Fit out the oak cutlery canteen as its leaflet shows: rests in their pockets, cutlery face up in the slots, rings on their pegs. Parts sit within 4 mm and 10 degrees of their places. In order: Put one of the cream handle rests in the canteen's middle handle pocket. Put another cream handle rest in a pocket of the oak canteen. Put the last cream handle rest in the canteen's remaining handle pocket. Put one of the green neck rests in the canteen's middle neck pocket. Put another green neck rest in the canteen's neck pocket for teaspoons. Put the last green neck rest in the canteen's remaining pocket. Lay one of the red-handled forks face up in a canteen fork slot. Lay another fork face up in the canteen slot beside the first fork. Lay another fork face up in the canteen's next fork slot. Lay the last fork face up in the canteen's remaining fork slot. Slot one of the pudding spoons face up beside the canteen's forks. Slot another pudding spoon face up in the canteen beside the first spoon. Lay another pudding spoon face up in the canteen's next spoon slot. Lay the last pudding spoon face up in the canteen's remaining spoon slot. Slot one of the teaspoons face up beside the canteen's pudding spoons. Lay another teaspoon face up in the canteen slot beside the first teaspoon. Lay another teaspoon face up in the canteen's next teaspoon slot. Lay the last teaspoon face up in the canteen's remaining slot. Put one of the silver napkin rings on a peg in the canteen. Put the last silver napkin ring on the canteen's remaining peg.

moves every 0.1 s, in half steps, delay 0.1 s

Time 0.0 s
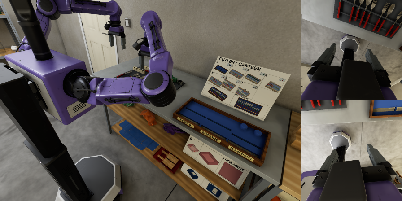C537 R504581422500600500584500445094e510558345 L448578505500600500584500445094e369520475

hold
B501500502
B503500509
B506500518
B509500528
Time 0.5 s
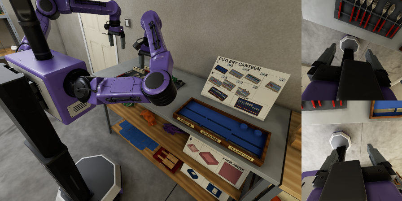C537 R504581424500600500584500446094e511558346 L447577506500600500584500446094e369520476

R499500506 L498502504 B512500537
B515501546
L496500502 B518501554
B521501561
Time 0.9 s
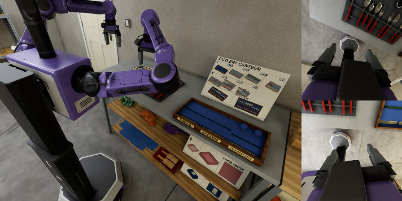C537 R502581439500600500589500454094e517558363 L438578515500600500589500454094e363520478

B523501567
R498500502 B525502574
B526502579
L496500502 B528502582
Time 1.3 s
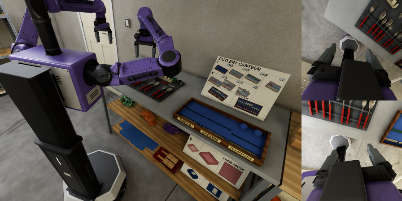C537 R496581468500600500596500471094e524558395 L419578531500600500596500471094e351520480

B529502584
R498498500 B530503588
B530503590
B530503589
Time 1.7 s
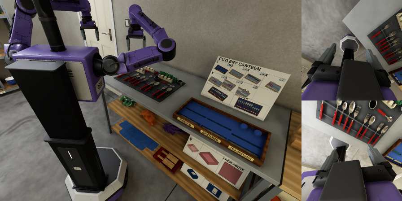C537 R477581507500600500600500498094e524558439 L385578547500600500600500498094e336520480

R496500500 B529503586
B529503585
B528503582
R500498498 B527502578
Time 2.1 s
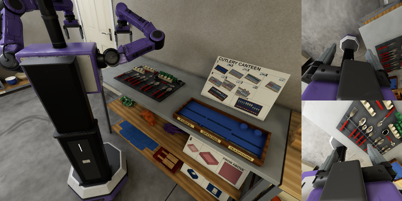C537 R451581536500600500598500522094e513557482 L352578553500600500598500522094e321520476

B525502573
B523502568
B520502562
B518502554
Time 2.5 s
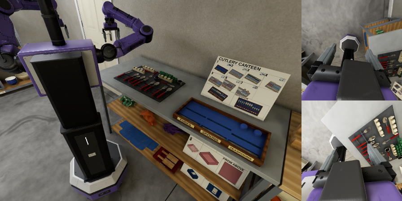C537 R427581554500600500592500539094e496557517 L328578552500600500592500539094e309520470

L502500498 B516501546
R504500498 B513501538
B509501529
L504498500 B506501521
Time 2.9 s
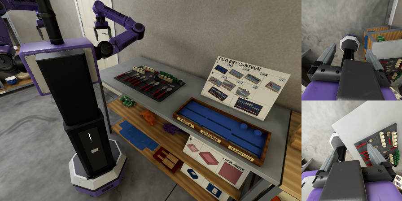C537 R407581565500600500585500552094e481557536 L308578549500600500585500552094e302520465

B504501512
R506498497 L504498500 B498501506
B489501506
B477501511
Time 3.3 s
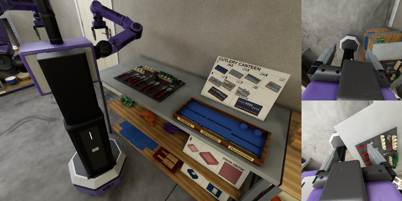C537 R403581566500600500584500554094e477558541 L305578548500600500584500554094e301520464

B466500519
R501496490 B456499527
B447499531
L499498494 B439498532
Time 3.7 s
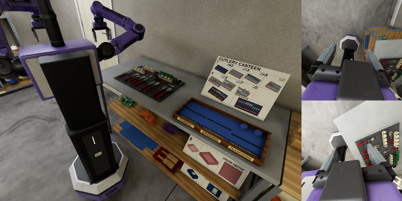C537 R407581554500600500582500558094e481558533 L309578532500600500582500558094e307520451

B433498534
B429497536
B427497535
B427497534
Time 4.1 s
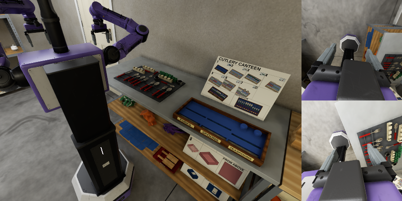C537 R413581534500600500576500564094e488558520 L318578503500600500576500564094e321520424

B430497532
B434497530
B440497527
B448498522
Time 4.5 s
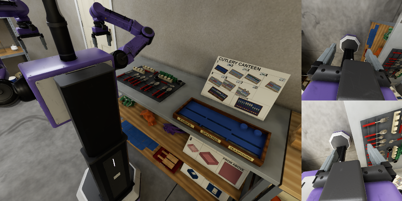C537 R421581513500600500571500571094e496558506 L328578474500600500571500571094e340520395

B458498517
R498502504 B468499512
B479499507
hold
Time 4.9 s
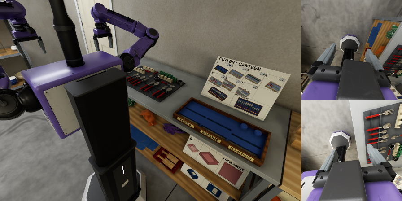C537 R427581501500600500567500574094e503558497 L336577458500600500567500574094e353520377

hold
hold
hold
hold
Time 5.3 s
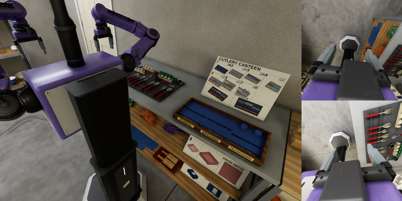C537 R427581501500600500567500574094e504558496 L336578458500600500567500574094e354520376

hold
L502498500
hold
hold
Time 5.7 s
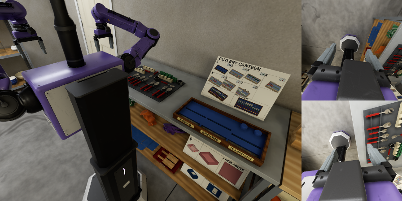C537 R427581501500600500567500574094e504558496 L337578458500600500567500574094e354520376

hold
hold
hold
R500500500 B500500500
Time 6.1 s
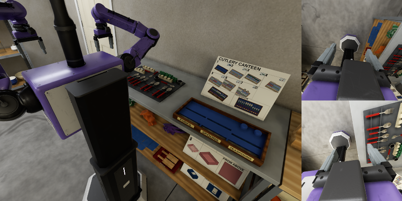C537 R427581501500600500567500574094e504558496 L337578458500600500567500574094e354520376

R498506502494506497500
R497516506483514492500
R495528513472526483500
R494538521463540476500e470468505
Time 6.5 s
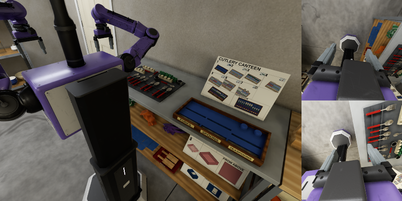C537 R427582501503600494570502571094e504557496 L337578458500600500567500574094e354520376

R497548530456556468500e462458504
R501552544454570463500e454454503
R506554560455584459500e448452502
R514550577461596458500e442450500
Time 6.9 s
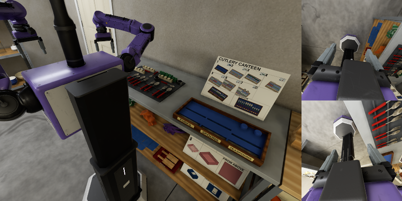C537 R426590507514593466590502543094e498551497 L337578458500600500567500574094e354520376

R524542594471604457500e441452498
R536528611485608457500e441454494
R545512620498606460500e441458492
R549494623510600465500e445460490
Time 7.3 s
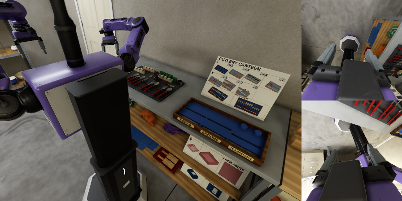C537 R431597523508582443596479484094e487543497 L337578458500600500567500574094e354520376

R551476617519590470500e450464487
R548462606524576475500e459470488
R542456588524560481500e464476488
R531460565521544488500e473480491
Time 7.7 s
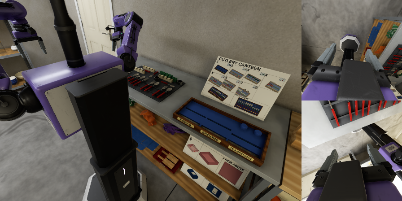C537 R439593543494587450570468436094e478536495 L337578458500600500567500574094e354520376

R518472540513526493500
R508486519508512495500
hold
hold
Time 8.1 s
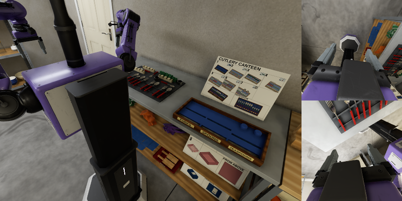C537 R442589550490590458557471423094e474534494 L337578458500600500567500574094e354520376

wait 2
R502502498
R504512500496506500500
R510530501492514499500e493510507
R519556506485526496500e485520514
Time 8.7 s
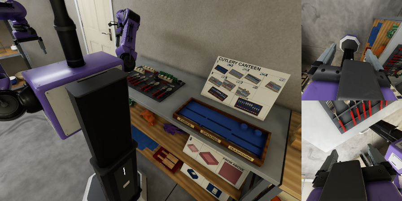C537 R443589550491590458557471423094e474534494 L337578458500600500567500574094e354520376

R531578509483538492500e478524518
R546598513481550490500e476532523
R562608517482562486500e473538525
R579612526488570481500e471544525
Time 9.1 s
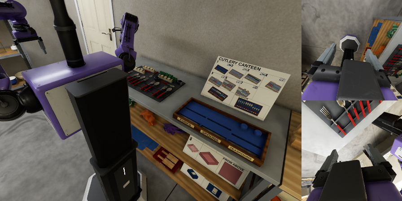C537 R447601552485587452539461417094e471538497 L337578458500600500567500574094e354520376

R598608534495576476500e471548525
R615598542503578472500e469554526
R628582551513576468500e468556524
R635562558522570463500e470554521
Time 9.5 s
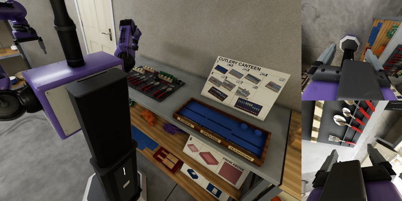C537 R463620557475586456496454411094e466547501 L337578458500600500567500574094e354520376

R634540564528562461500e472554517
R626518567532554460500e473552513
R612498564534542462500e473548511
R593486560535532466500e477540511
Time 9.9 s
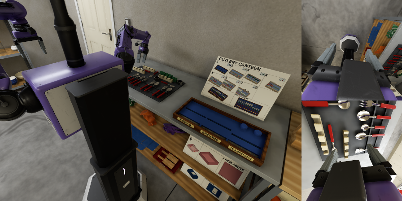C537 R483628566480595474457468416094e462556505 L337578458500600500567500574094e354520376

R572480551529522473500e478534504
R551480541524516479500e484526504
R531486527515508486500
hold
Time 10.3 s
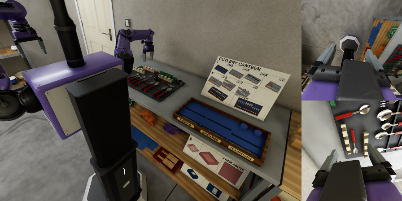C537 R499626576497600496437495423094e459563506 L337578458500600500567500574094e354520376

R504496504
R500498500502500498500
hold
hold
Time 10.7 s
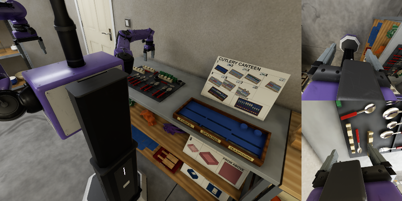C537 R501625578500600499436499424094e459563506 L337578458500600500567500574094e354520376

R500500498500500500460
R500500500500500500460
R500500500500500500460
R500500500500500500476
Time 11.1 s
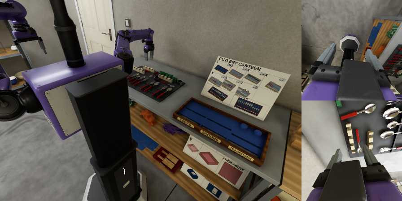C537 R501625578500600500436500424053e458563506 L337578458500600500567500574094e354520376

hold
hold
hold
R500508500
R498522500
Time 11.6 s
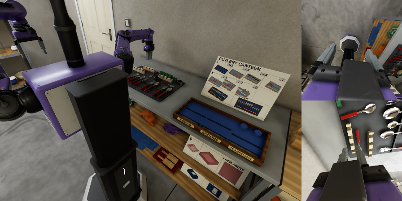C537 R501625578500600500436500424029e458564506 L337578458500600500567500574094e354520376

R498544500
R498564500500502500500
R498574500e499540506
R498574500e501544508
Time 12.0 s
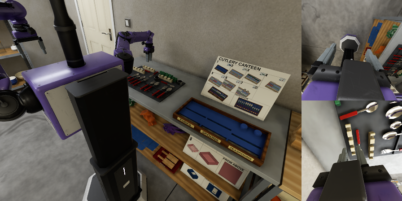C537 R501631578500600500435500424029e458566507 L337578458500600500567500574094e354520376

R500558500e500536504
R500540500e500526502
R500520500
hold
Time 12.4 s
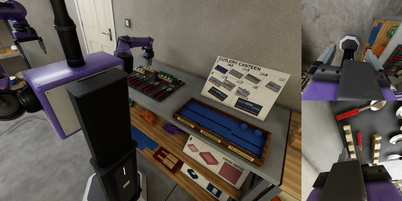C537 R501642578500600500435500424029e458573507 L337578458500600500567500574094e354520376

hold
R500500500
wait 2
R500506502
R498514504500500502500
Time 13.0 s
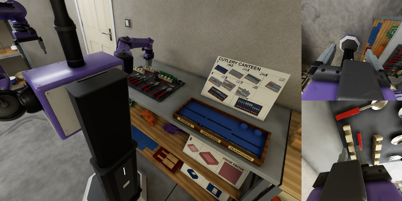C537 R501643579500600500435500424029e458574507 L337578458500600500567500574094e354520376

R498524504
R500530504
R500528502
R500520500
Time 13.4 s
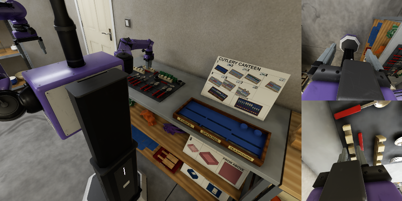C537 R501647579499600500435500424029e460576508 L337578458500600500567500574094e354520376

R500510498
hold
hold
R500500500
hold
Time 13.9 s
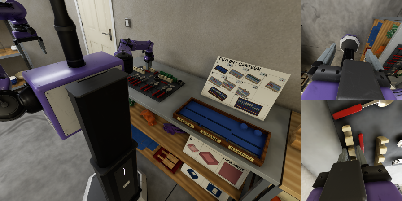C537 R501650579499600500435500424029e460577508 L337578458500600500567500574094e354520376

R500500500500500500470
hold
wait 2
R500498500
R500490500
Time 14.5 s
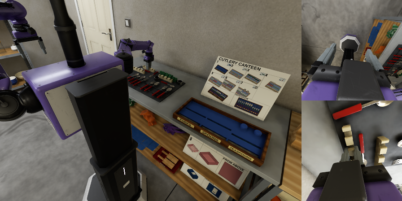C537 R501650579499600500435500424017e461577508 L337578458500600500567500574094e354520376

R500478500
R500460498
R502444496
R506428483e479458494
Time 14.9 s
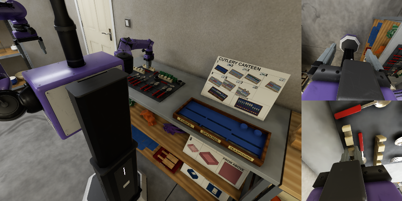C537 R501646579499600500435500424017e460575508 L337578458500600500567500574094e354520376

R514422464500500498500e465450490
R529432433e446452484
R540450405e442456480
R550472384500502498500e442468480
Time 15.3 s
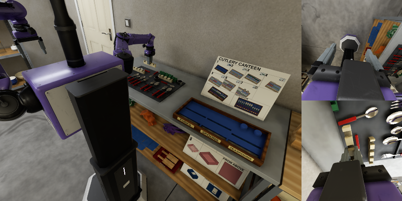C537 R504633572500600501435501424017e455567506 L337578458500600500567500574094e354520376

R553486376e450478481
R553496374e460486484
R553500372e470490487
R553500374500500498500e481494492
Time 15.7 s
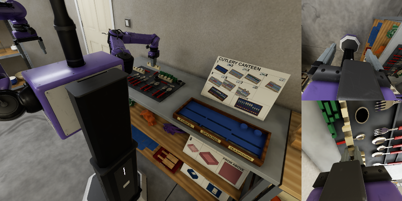C537 R513631552501600502434502425017e445562503 L337578458500600500567500574094e354520376

R555502371e489496495
R555500371e496500498
R555502371e506502503
R555500373498500498500e515504506
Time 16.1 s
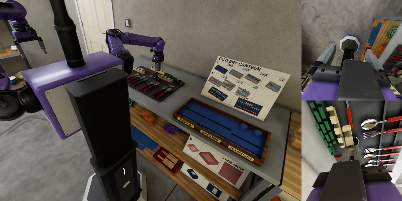C537 R522631530502600503434503425017e443561501 L337578458500600500567500574094e354520376

R555502373e523504510
R555502371500500498500e534508512
R555500371e542510516
R555500373e552512519
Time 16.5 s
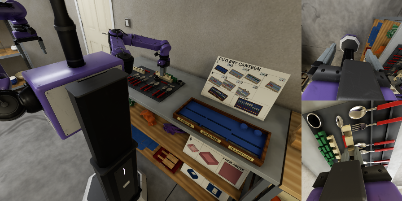C537 R530631511502600502434503425017e446562503 L337578458500600500567500574094e354520376

R555500373500500498500e564508517
R553500376e574510516
R553500374500502498500e586510513
R553500376500502498500e596516510
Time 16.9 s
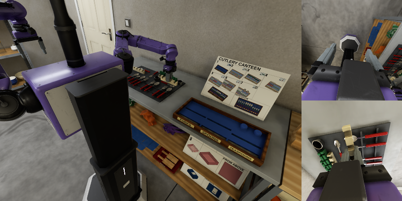C537 R540631487503600503435504424017e457563506 L337578458500600500567500574094e354520376

R553500374e603516505
R553500374500500498500e610518498
R553500376e618518489
R553500376500500498500e621520481
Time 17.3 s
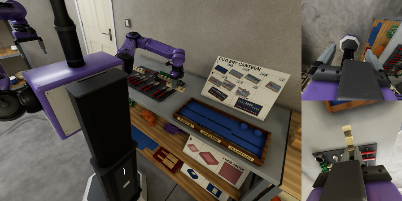C537 R549631465504600504434505425017e474565507 L337578458500600500567500574094e354520376

R553500376e625522468
R553500374502500496500e623524461
R553500374e625528446
R553498374
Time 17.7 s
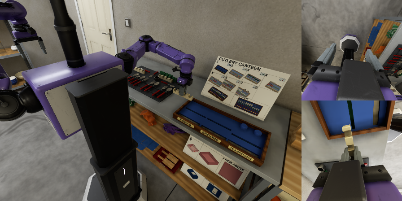C537 R559631443505600504434506425017e496569502 L337578458500600500567500574094e354520376

R553498376500502498500
R555500375
R553502376
R555504375500500498500
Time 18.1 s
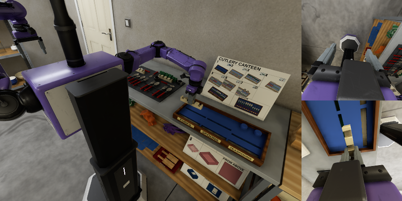C537 R568631422505600505434507425017e516574491 L337578458500600500567500574094e354520376

R553506376502500496500
R548512386
R542516403
R531522432
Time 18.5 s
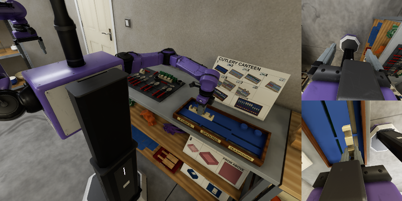C537 R576632403506600506434508425017e531580473 L337578458500600500567500574094e354520376

R520522460
R510516483
R504508496
hold
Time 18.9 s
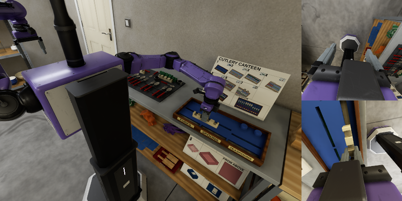C537 R580636394507600506434509425017e535582464 L337578458500600500567500574094e354520376

hold
hold
hold
B492500500
B478500500
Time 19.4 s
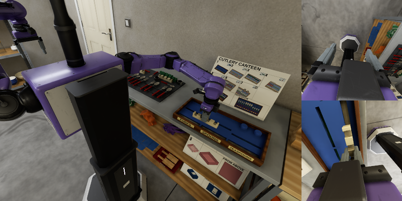C537 R580636394507600505434509425017e535582464 L337578458500600500567500574094e354520376

B465500500
B462500500
B470500500
hold
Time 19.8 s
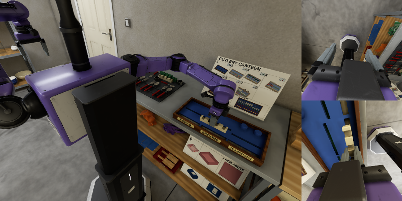C537 R590636385507600506434509425017e543582457 L347577449500600500567500574094e363520368

hold
hold
hold
hold
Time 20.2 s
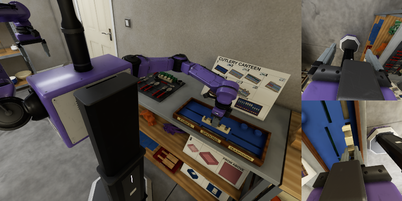C537 R590636385507600505434509425017e546582454 L347579449500600499567500574094e365520366

hold
hold
hold
hold
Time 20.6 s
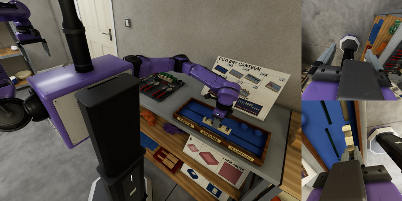C537 R591636384507600506434509425017e546582454 L348577447500600500567500574094e365520366

hold
hold
hold
R506506501
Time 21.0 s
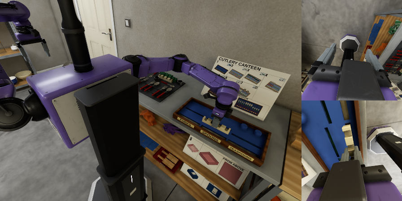C537 R591636384507600505434509425017e546582454 L348578448500600500567500574094e365520366

R511512505
R511530505
R506546501
R502552500
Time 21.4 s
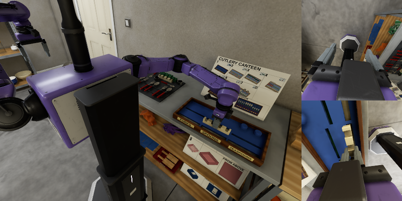C537 R592639385507600505434509425017e546583454 L348578448500600500567500574094e365520366

R500544500
R500532500
R498522500
R498512498
